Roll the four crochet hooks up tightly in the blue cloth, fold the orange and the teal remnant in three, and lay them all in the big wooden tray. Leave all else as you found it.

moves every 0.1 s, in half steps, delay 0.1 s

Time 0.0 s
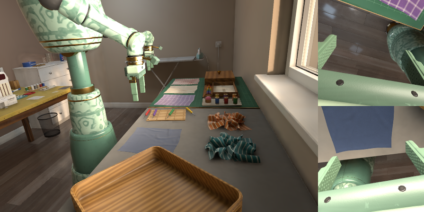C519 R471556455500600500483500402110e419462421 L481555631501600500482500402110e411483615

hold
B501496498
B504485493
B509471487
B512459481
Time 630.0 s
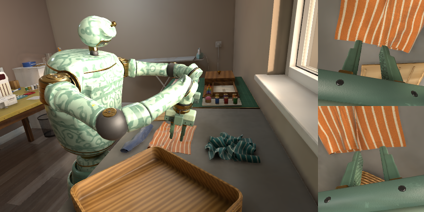C519 R504597433482597513594521473030e455555385 L520597489478597499406479527030e515549559

R498498501
hold
hold
R496500509501500497503 L492500495499500498506
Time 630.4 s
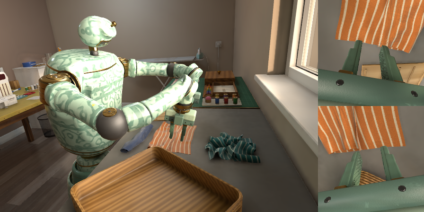C519 R504597433482598513594521473033e455555385 L520597489478597499406479527030e515549559

R491500520500500496512 L484500489500502496514
R488502529500502496500 L476502484498502494500
R486504535498502494508 L471504480496502493508
R485506536498502494500 L471506480496502493500
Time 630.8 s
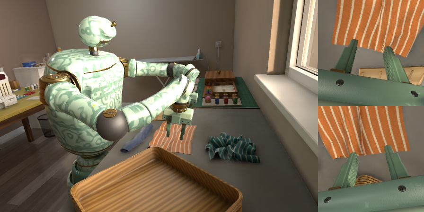C519 R502597438485598512594518472053e455555385 L516597486481598498406482528052e515550558

R486506535498502494508 L472506482498502494509
R487508532500502493500 L473510484498502494500
R488510529499502491508e498522508 L476512484496502493508
R489512524499502491500 L478512488496502493500
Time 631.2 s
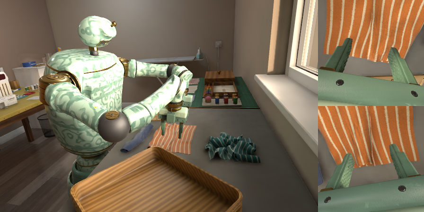C519 R500599445490599511595513470069e456557386 L511599482486599497405487530069e515551556

R488514522498502494509 L479512489496502493508
R488514519498502494500 L481514493497502492500
R490514518498502494500 L482516495498502494500
R490518514498500494500 L485520498498500494500
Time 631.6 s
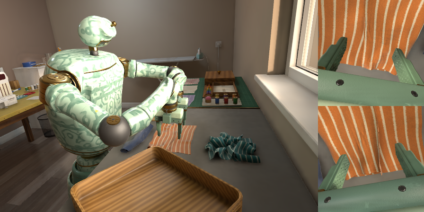C519 R497602449496599510595507469078e455561388 L507602480491599494405493532077e515554555

R490520511498500494500 L487520499498500494500
R493522507497500495500 L490522499498500494500
R494522506495500496503 L491522501500500496503
R495518503 L494518502501500497500
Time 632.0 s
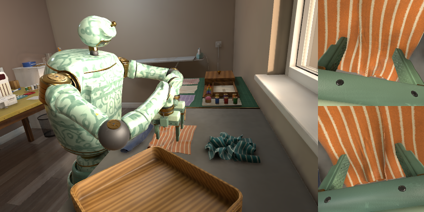C519 R496607451500600508595503468079e454565389 L504607480495600493405498532077e514557555

R496512500499500498500 L497512502501500497500
R497506499 L498506501
hold
hold
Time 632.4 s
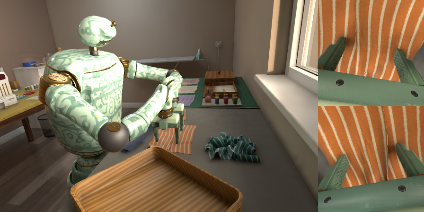C519 R495609452501600507595502468081e453567389 L504610480497600494405499532080e514559555

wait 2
R500502500 L499500498
R500504500 L499504498
R498506501
R498504501 L498504501
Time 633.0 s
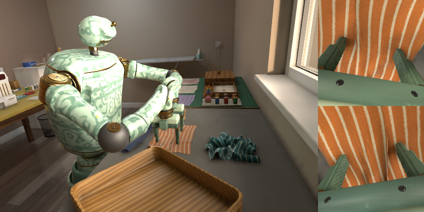C519 R495610451501600507595502468081e453567389 L504610480497600494405499532080e514559555

R498504501500500500497 L498502501500500500497
R498504501500500500509 L498504501
R498502501
hold
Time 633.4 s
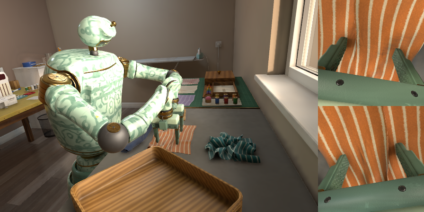C519 R495610452502600507595501468080e453568389 L504610480497600494405499531077e513559555

L500502500
hold
L498502501500500500503
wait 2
L500502500501500502497
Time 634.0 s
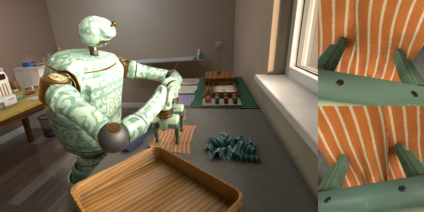C519 R495610452501600507595501468080e453568389 L504610480497600494405500532080e513559555

hold
hold
R498502501501500502505 L498502501500500500507
hold
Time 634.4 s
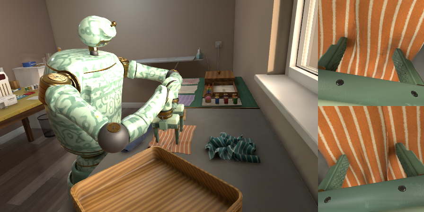C519 R495610452501600507595501468080e453568389 L504610480497600494405499531077e513559555

R497502502500500500504 L497502502500500500506
R494502502 L494502502
R492502503500500500504 L494502502500500500504
L494502502
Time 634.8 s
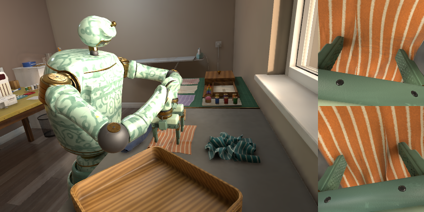C519 R495610452502600507595501468089e453568389 L503610480497600494405500532089e513559555

R494502502501500502505 L495502503501500502505
R492502503 L495502503
R492502503500500500504 L494504502500500500504
L492502503
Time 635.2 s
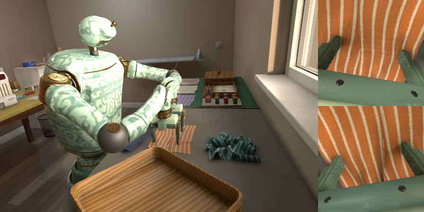C519 R494610452501600507595501468098e453568389 L502610480497600494405499532098e514559555

R495502503500500500504 L492502503500500500504
R494502502 L495502503
R492502503500500500505 L495502503500500500504
R492502503 L494502502
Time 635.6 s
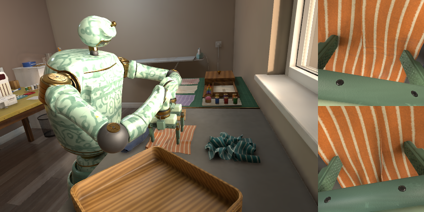C519 R493610452502600507595500468106e453568389 L501610481498600494405500532105e513559555

L494502502
R496502500
hold
hold
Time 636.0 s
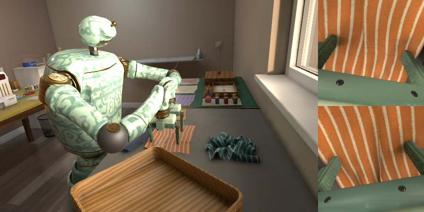C519 R492610453502600507595500468110e453568389 L500610481498600494405500532109e513559555

hold
hold
R497490499 L498492501
R499478498500500500490 L501480502500500500490
R505470492 L508470505
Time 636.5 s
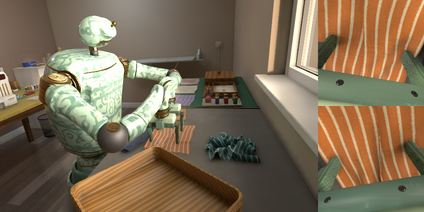C519 R492609453502600507595501468110e453567388 L500609481498600494405500532109e514559555

R509470485500500500483 L513468506500500500477
R517472475 L528472506
R526476470500500500485 L539478509500500500484
R533480463497500499500 L547482511
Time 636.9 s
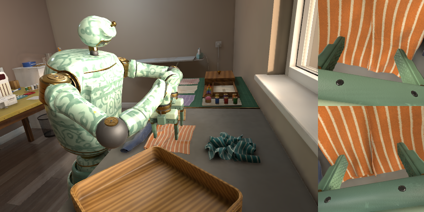C519 R495603449502600507595501468071e453562386 L505603482498600494405500532070e515554557

R535486459497500499486 L550484511502502499487
R535492459498498501500 L548490512
R533496463498494501489e498504501 L546496509503502501488
R532500465498490501500 L544502510503504501500
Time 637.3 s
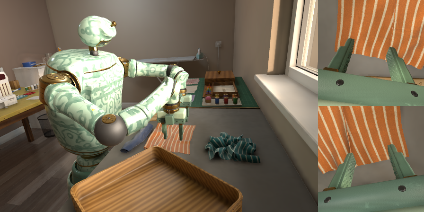C519 R502601440501600506595501470044e453559385 L515601485498600495405499533044e515552559

R531504466498486501492 L541504509503506501492
R526508470498486501500 L537506510502506499500
R522508474498488501496 L531508509502506499496
R516508480498490501500 L523508507
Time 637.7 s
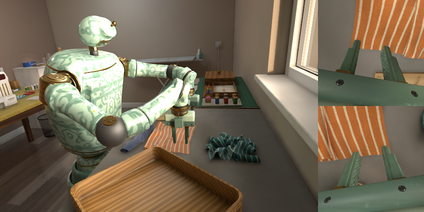C519 R509602433499600505598502479032e454561386 L524602486497600497407498537031e515552559

R510506486500492500500 L515506505500504500500
R506502494 L508504502
hold
hold
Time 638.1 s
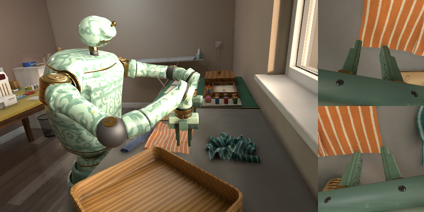C519 R511603431498600505599502484032e454562386 L528603487497600497408498539031e514553559

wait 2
R500504500 L500502500500498500500
R499510498497502499500 L500508500
R502518499 L502516499502496499500
R502522499499502498500 L503520501502494499500
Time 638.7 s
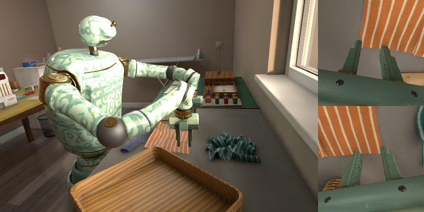C519 R511604430499600504599502483032e454562387 L528604487497600497407498538031e514554559

R500520500 L503520501
R500516500 L500516500500498500500
R500514500 L500512500
R499510498 L500508500
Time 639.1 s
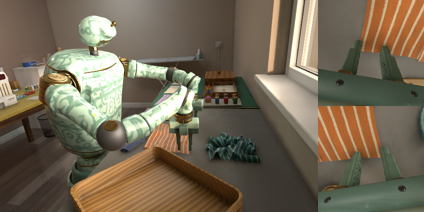C519 R512608430499600503598501482032e453565387 L528608487497600498406498535031e514556559

hold
L497500499
L498500501
hold
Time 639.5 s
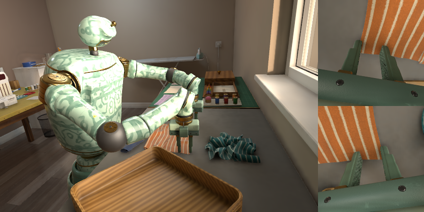C519 R512610430499600503598501482032e453566388 L528609487497600498406498535031e514557558

hold
R498504501 L498506501
R498508501 L497512499
R498510501 L499510498
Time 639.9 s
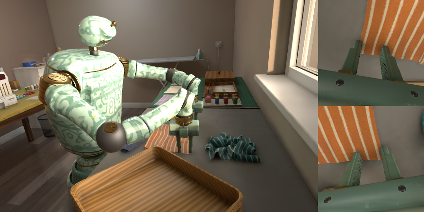C519 R512610430499600503598501482032e453566388 L528610487497600498406498535031e513557559

hold
hold
R500506500499500503495 L498506501501500502496
R498506501
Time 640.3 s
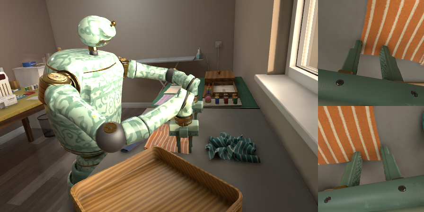C519 R512610430500600503598501482032e452566388 L528610487498600498406499535031e513558558

R497506502501500502496 L497504499498500501496
R497504502 L496504500
R496504500500500500496 L494504502501500502495
R496504500 L494504502501500502500
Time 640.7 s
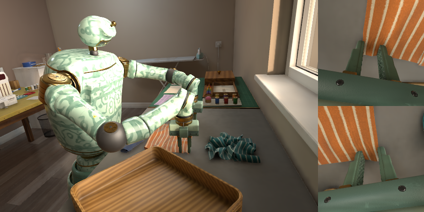C519 R511610430499600503598501482020e453566388 L528610487498600497406499535019e513558559

R496504500501500502496 L497504502501500502497
R496504500 L497502502
R496504500500500500496 L497504502500500500495
R494504502 L494504502
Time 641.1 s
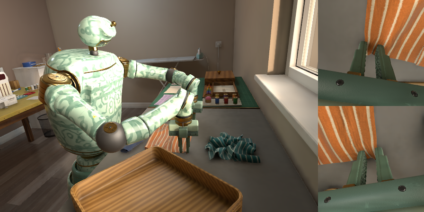C519 R511610430499600503598501482012e452566387 L528610487497600498406498535011e513557559

R494504502501500502497 L494504502501500502497
L497504502
R496504500500500500497 L497504502500500500497
hold
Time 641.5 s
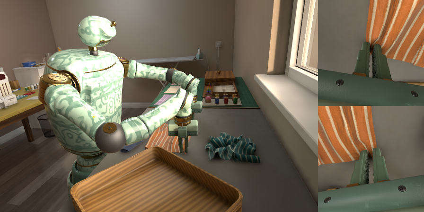C519 R510610430500600504598501482003e452566387 L527610487497600498406498535002e513557559

L497504502
R496506500 L497504502
hold
R497504499499500503500
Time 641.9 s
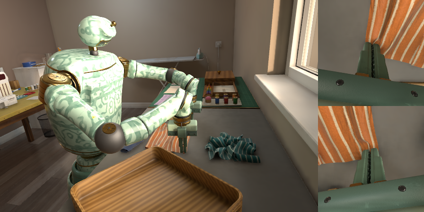C519 R510610431500600503598500482003e452566387 L527610487498600497406499535002e513558559

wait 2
L497506502
R497506499
L497504502
R497504499 L498504501
hold
